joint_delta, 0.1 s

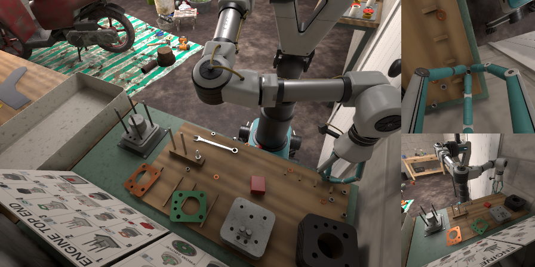R joints 76 5 -90 107 72 -93 -22, 436 164 25, 0 0 -100, -55 83 0, 9, tips 0 -10 199, 10 6 199, -9 5 199. Torso joints 317. Base. Camera 846 -64 662, -57 -25 -78, -32 94 -7

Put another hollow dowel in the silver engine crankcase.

R500500500500500500500491t500506498i492495496m508495496 B500500500
